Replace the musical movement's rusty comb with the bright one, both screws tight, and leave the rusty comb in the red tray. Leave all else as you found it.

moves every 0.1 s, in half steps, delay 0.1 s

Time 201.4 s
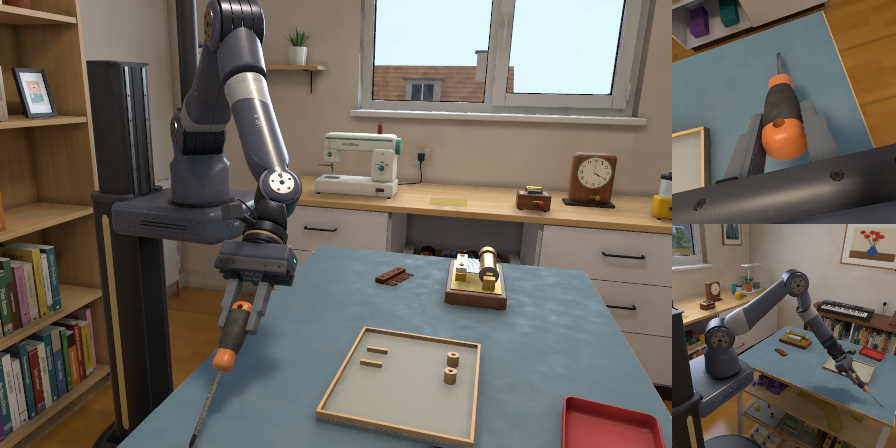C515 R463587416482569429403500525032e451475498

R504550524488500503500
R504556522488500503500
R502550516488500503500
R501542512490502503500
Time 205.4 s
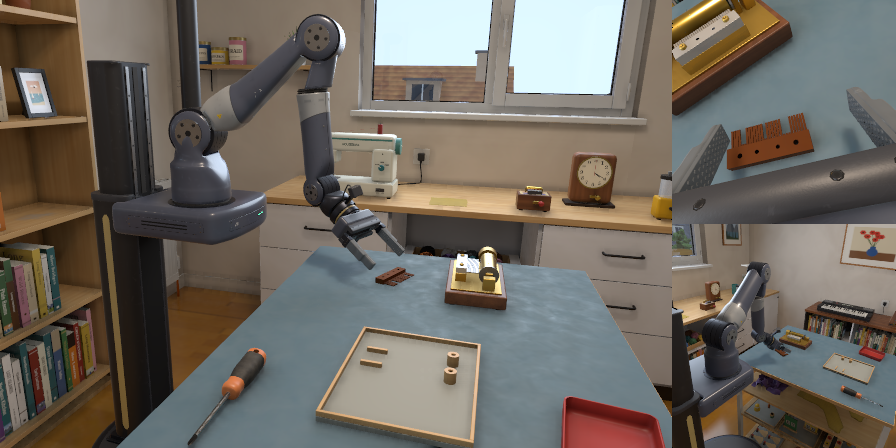C515 R527593522565557450439500420109e488475551

hold
hold
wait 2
R505502511
R512508522
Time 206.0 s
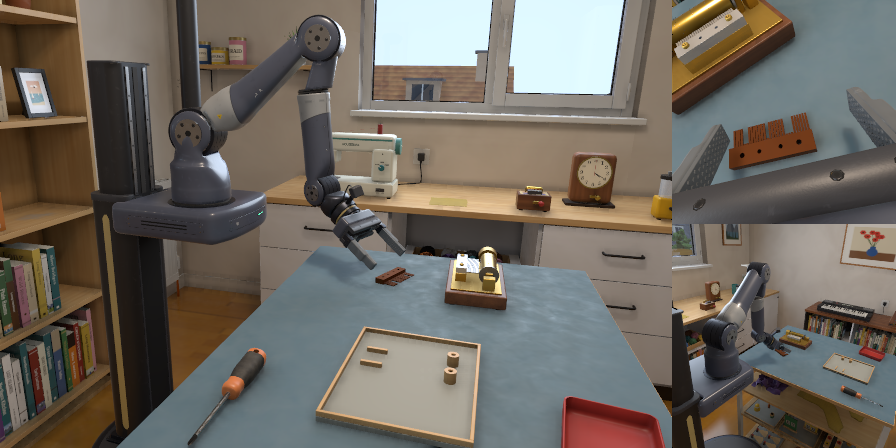C515 R527593522565557450439500421109e488475552

R514520527
R514530527
R510532516
R502530506
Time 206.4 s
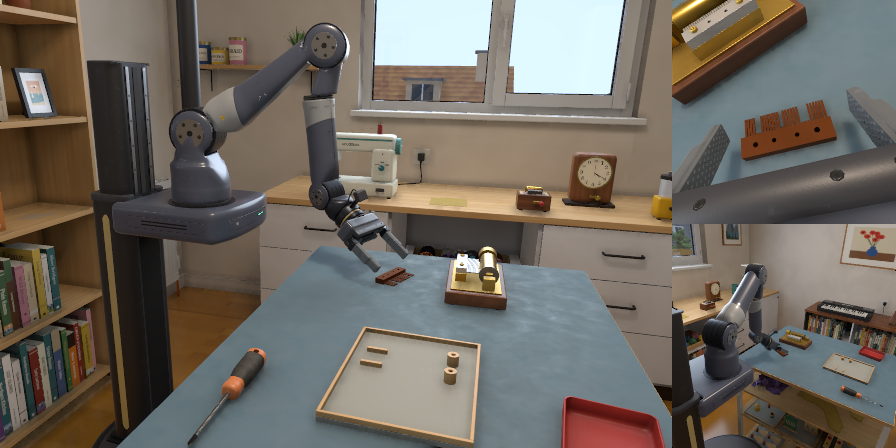C515 R531598528565557450439500421109e493481557

R498524501
R498518499
R498510499
hold
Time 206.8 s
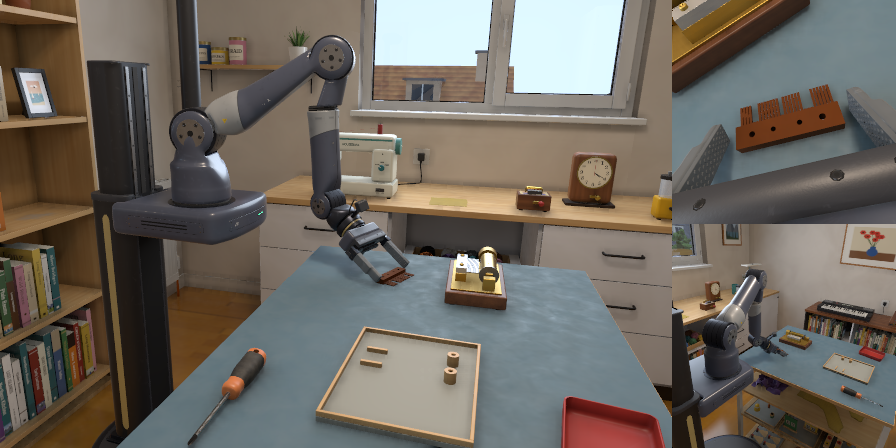C515 R531603528565557450439500420109e495485557

hold
R498498501500500500460
R498498501500500500460
R498500499502500499460
R499500498502500499460
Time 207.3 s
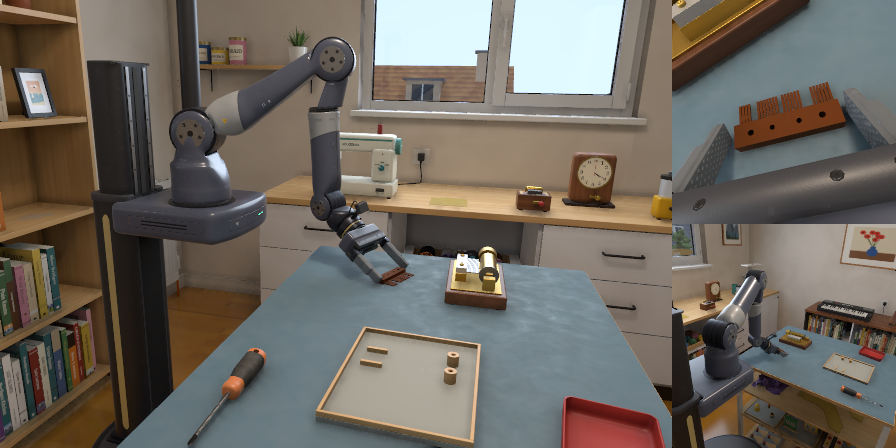C515 R531603528565557450439500420096e495485557

R499500498500500500490
R499500498500500500490
R498500499500500500490
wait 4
R498492501
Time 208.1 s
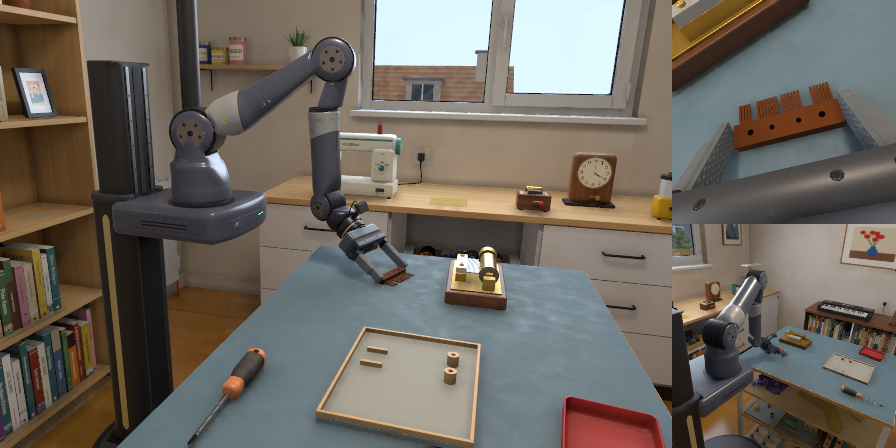C515 R531603528565557450439500420095e495485557

R498484501
R499474498
R499470498
R498470501
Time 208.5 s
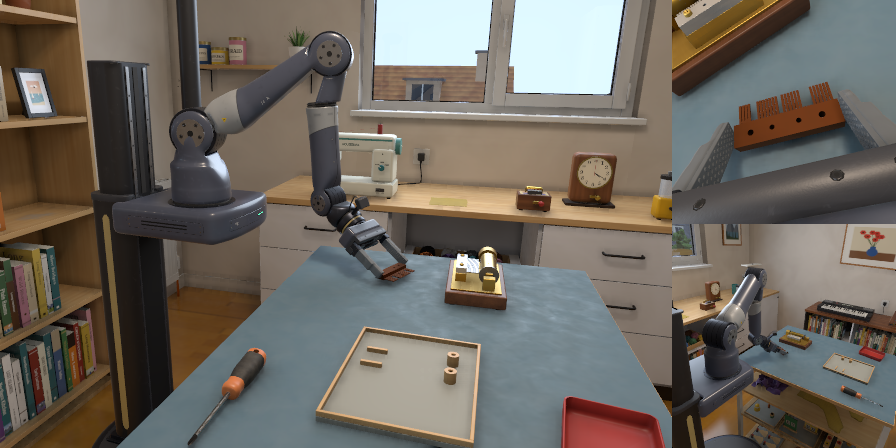C515 R531599528565558450439500421095e492481557

R498474501
R498484501
hold
hold
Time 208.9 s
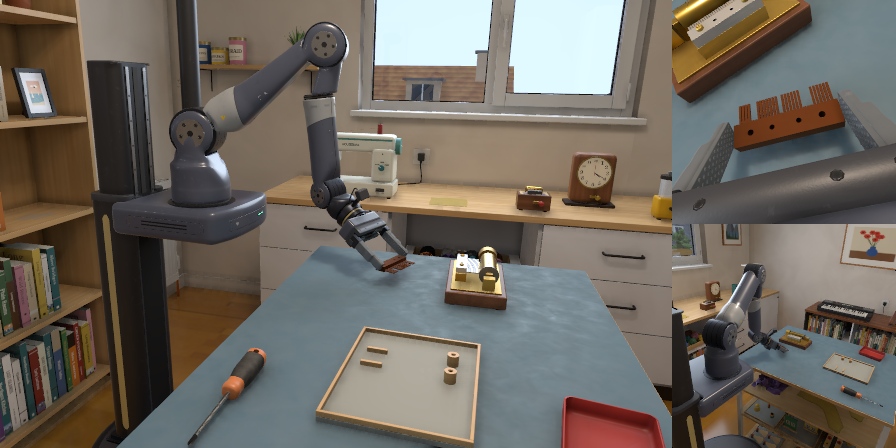C515 R531596528565558450439500420095e491477557

hold
R511482495
R526466489499498498500
R545446482500496500500
R562434475500496500500
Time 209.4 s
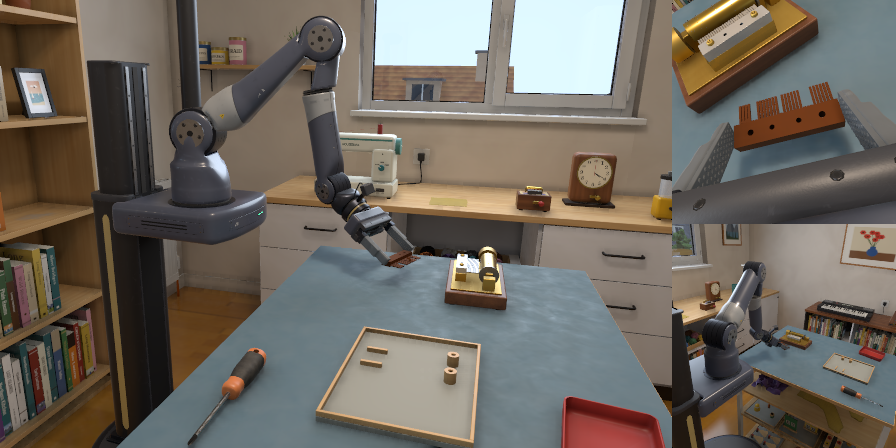C515 R537590526566558451440500420095e486472556

R573426472502494499500
R581426470502494499500
R582428468499494498500
R585430469499494498500
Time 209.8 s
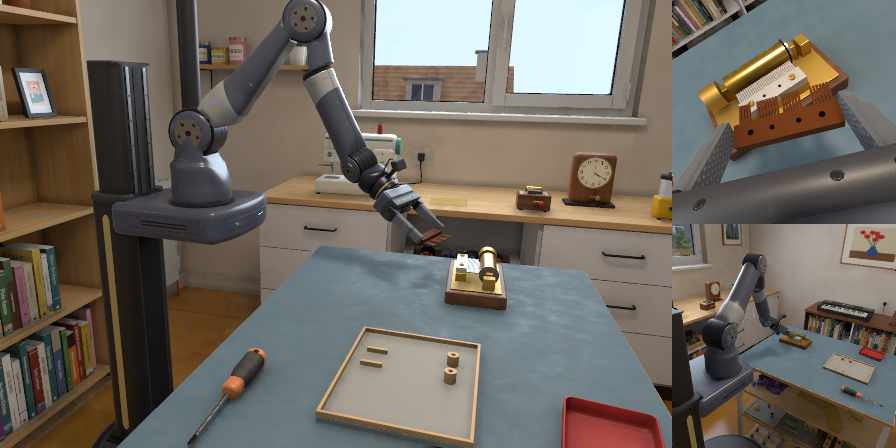C515 R554574519568558454444500417095e479464552

R587430468499494498500
R585434469500492500500
R579442470500492500500
R571448473499494498500
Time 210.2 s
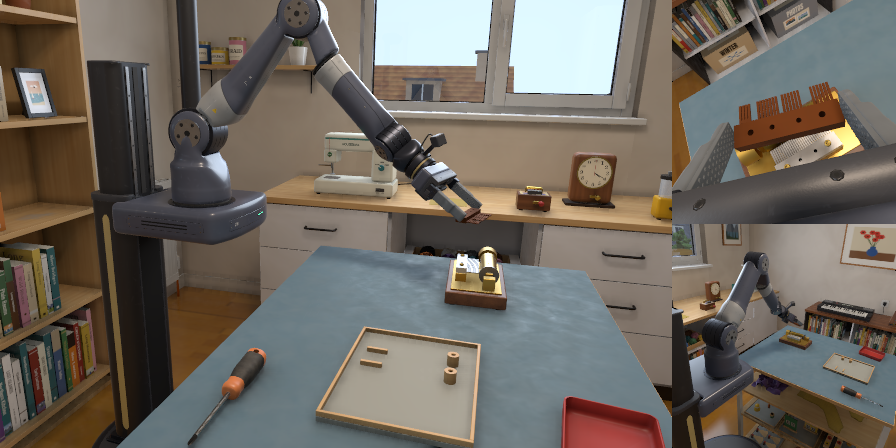C515 R574561513570558458448501414095e478463549

R562456477498496499500
R554462479498496499500
R549468483500496500500
R547472483500496500500
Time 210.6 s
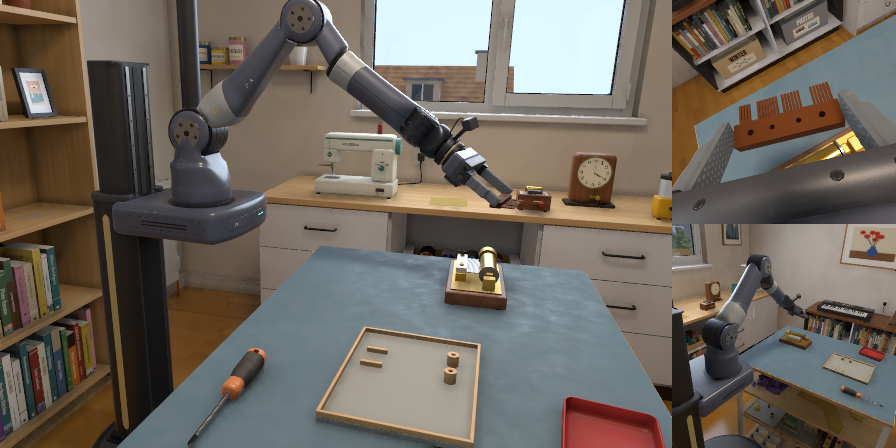C515 R587553508571558460451500413095e480466547

R545478484500496500500
R545482482499496498500
R536488486499496498500
R524490489
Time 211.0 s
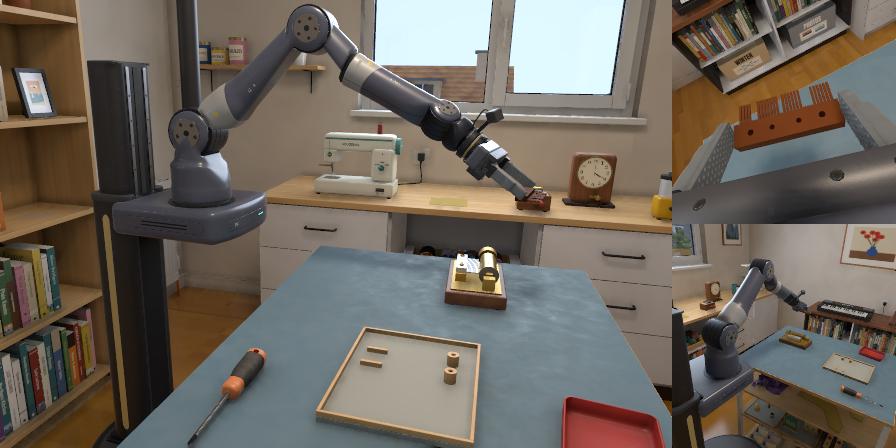C515 R597550504573557462453501412095e484471545

R511494495500498500500
hold
hold
hold
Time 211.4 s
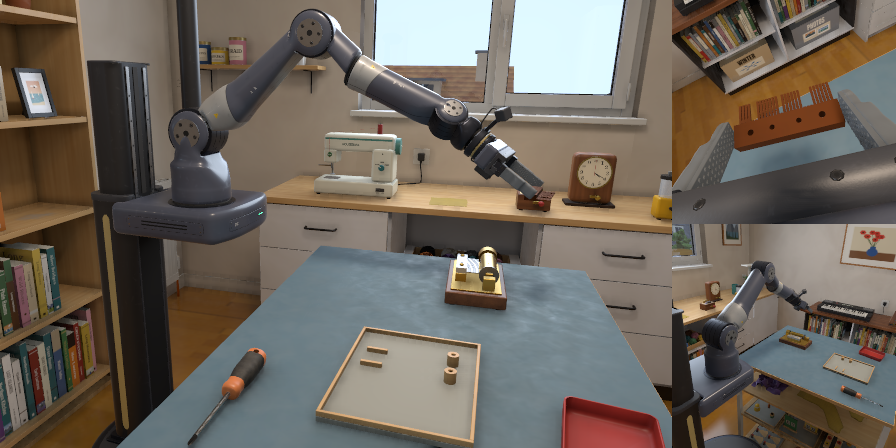C515 R599550504573557463454500411095e485473545

B500498500
B500493501
B500485501
B500476501
B500468502
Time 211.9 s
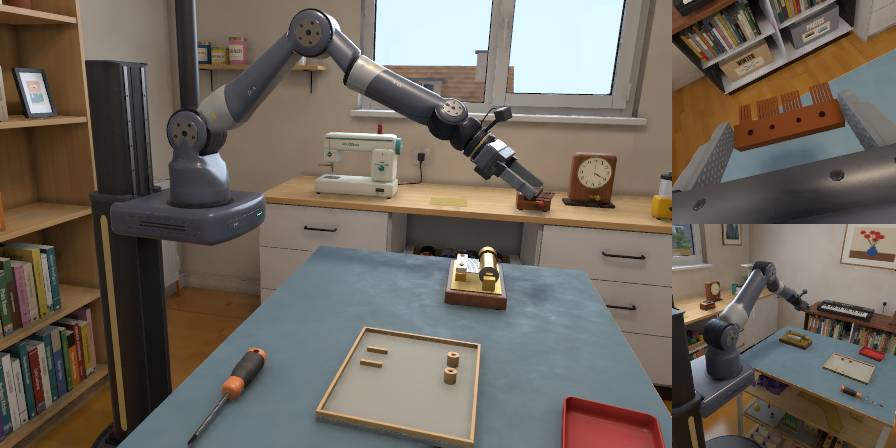C515 R597550500573557462454500411095e483472539

B499461503
B499454503
B499448503
B500443503
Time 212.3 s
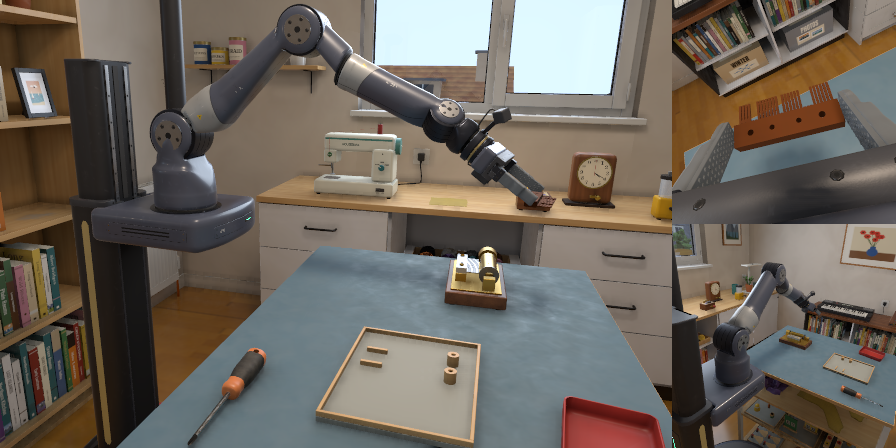C515 R592549485573557463455500411095e477472521

B500440504
B500435504
B499433504
B499431505
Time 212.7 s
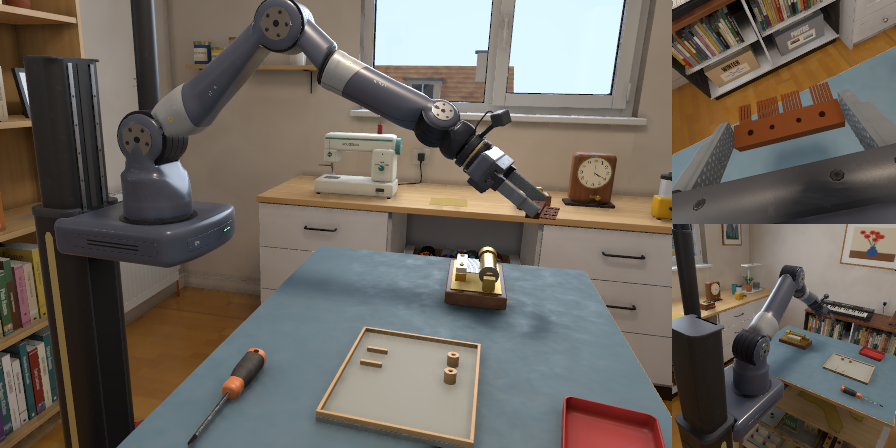C515 R584550461574557464456500410095e468473496

B499430505
B500430504
B500432504
B499433504
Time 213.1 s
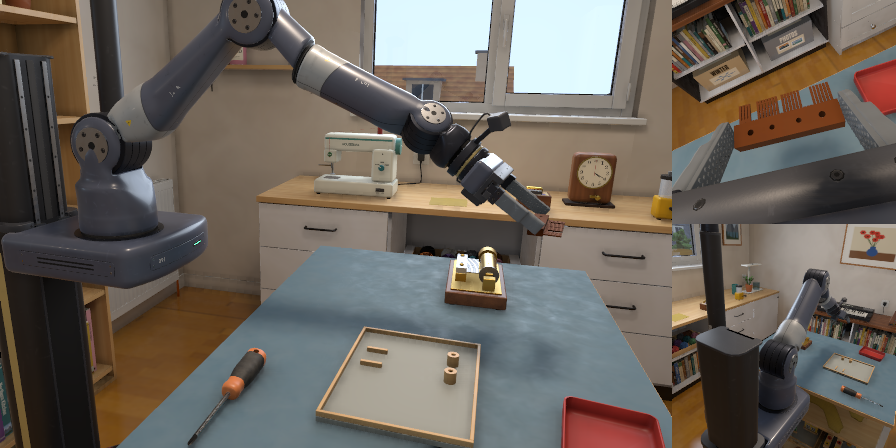C515 R575550434574557465457500410095e459473468

B499437504
B500441504
B500446504
B499450503
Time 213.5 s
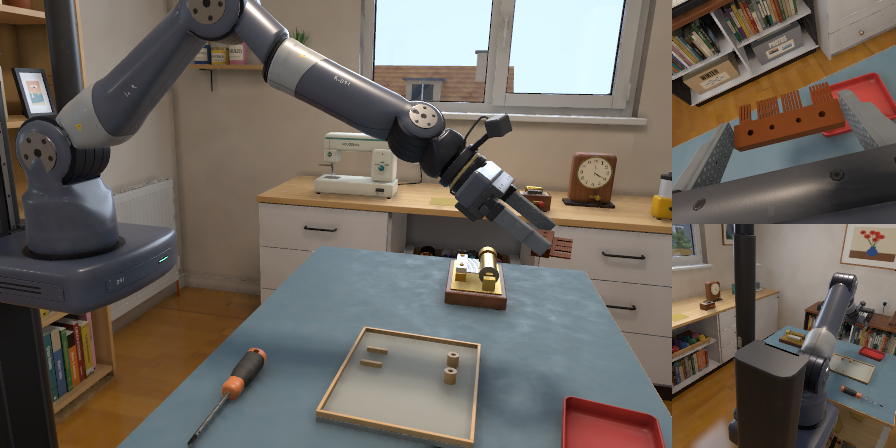C515 R568550411575557466458501409095e452473443

B499456503
B500464502
B500471502
B500479501
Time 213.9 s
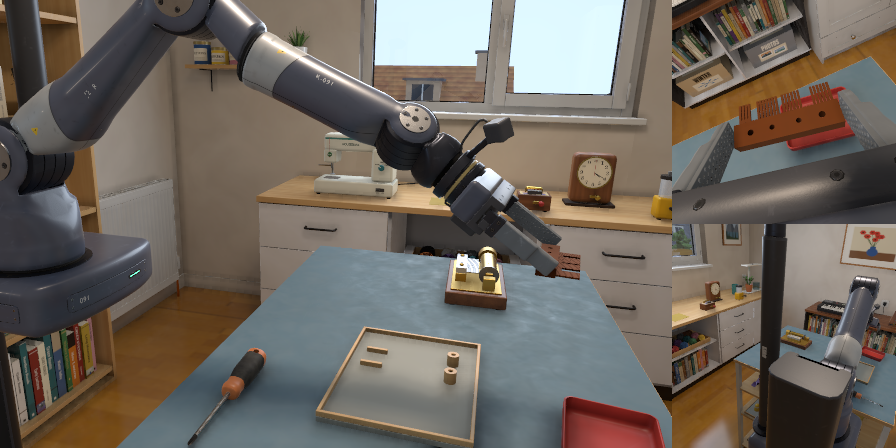C515 R563550395575557467459501409095e447473428

B500487501
hold
hold
hold
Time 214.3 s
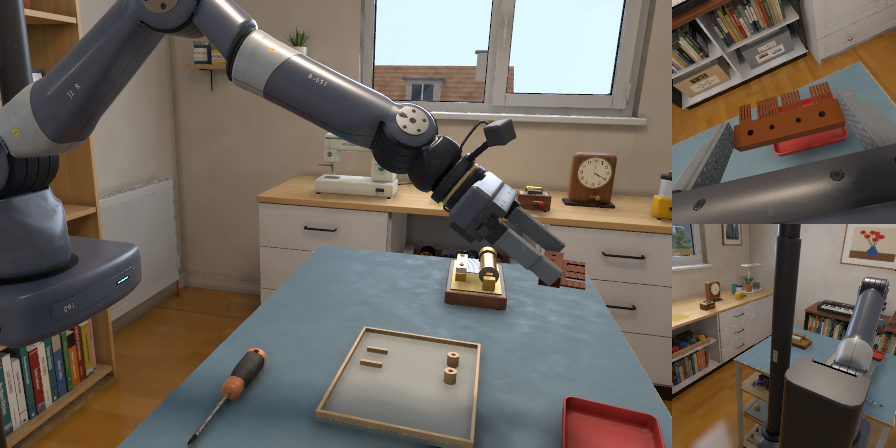C515 R562550391575557467459501409095e446472425

hold
hold
hold
R498504501e500508500
R498518501e500520500
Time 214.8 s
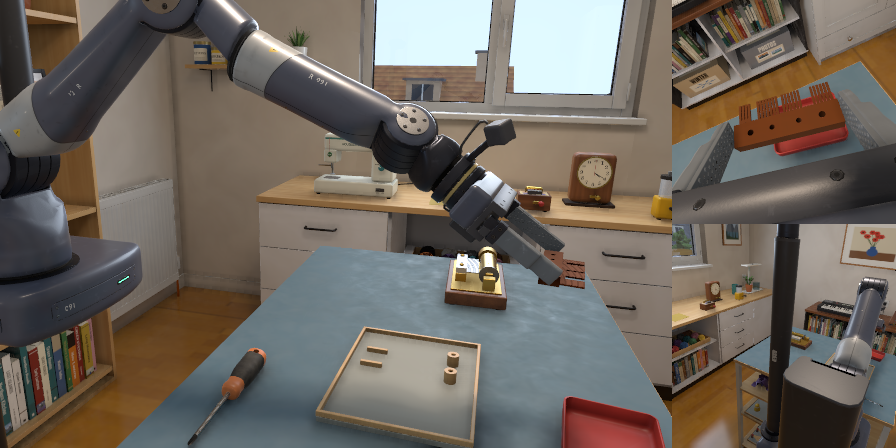C515 R562550391575557467459500409095e446473425

R498532501e500534500
R498542499e500542500
R496550499e504546499
R496544499e502542499
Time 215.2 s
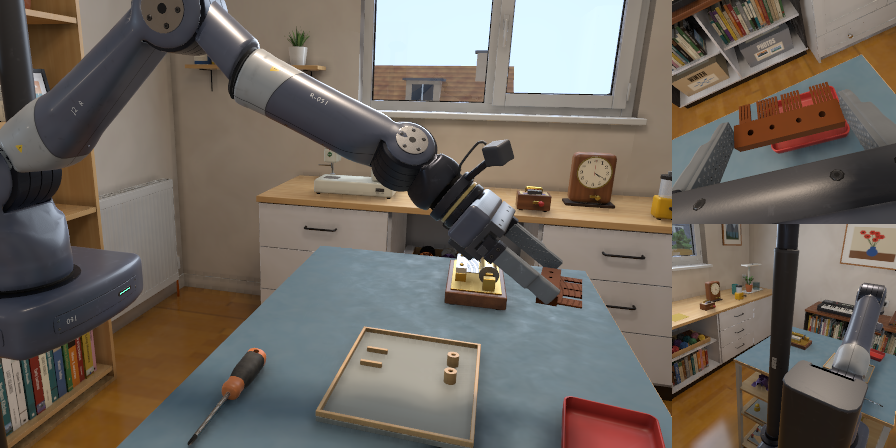C515 R562558391575557467459500409095e447482425

R498538501e500540500
R498534501e500540500
R498536499e500540500
R498536499e500540500
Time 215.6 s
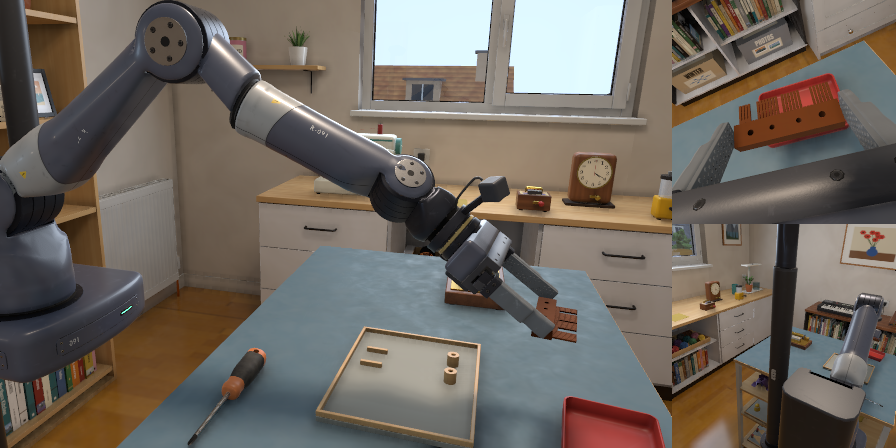C515 R562568391575557467459500409095e447491425

R498536499e500540500
R498536501e500540500
R498536501e500540500
R498536501e500540500
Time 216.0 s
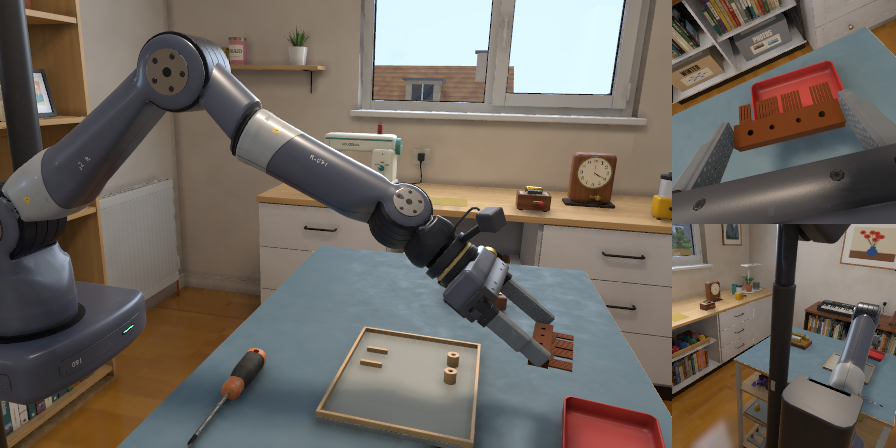C515 R562577391575557467459500409095e447499425

R498534499e498538501
R498524499e496534501
R498510499e496522501
R498500501
